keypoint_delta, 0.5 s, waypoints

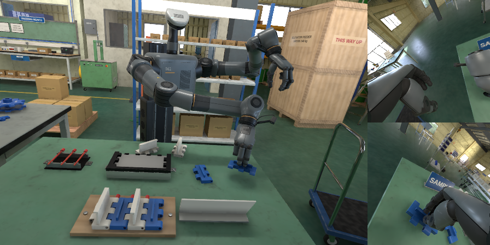R 255 386 646, -1 100 -3, -41 -4 -91, 1, tips 17 39 123, 24 56 125, 6 56 125, -13 42 57. L 415 132 869, 0 100 0, -56 0 83, 38, tips 17 -20 124, 26 -74 125, 6 -74 125, -13 -40 67. Base. Camera 458, 3 36 93, 100 -8 0

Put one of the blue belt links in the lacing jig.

R484498500497500496503500504t503518494i499491496m500491496r500500500 L500501500498499503503499496t500500500i501499500m500500500r500500500 B500500499
